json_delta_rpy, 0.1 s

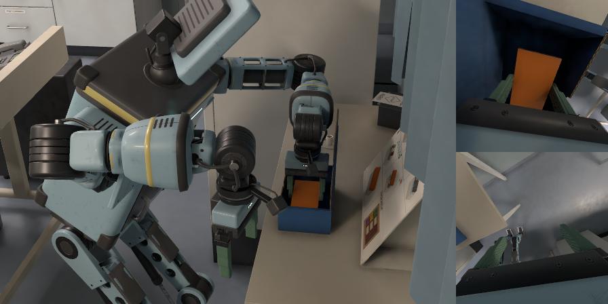R 480 -411 303, 0 0 -100, 0 -100 0, 110. L 430 155 50, -1 2 -100, -97 -22 1, 71. Base. Camera 873 -1289 1085, -36 78 -51, 92 40 -4

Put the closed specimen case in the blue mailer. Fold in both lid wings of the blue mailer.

{"left": {"position": {"x": 0.4, "y": -0.5, "z": -0.5}, "grip": 0.78}}
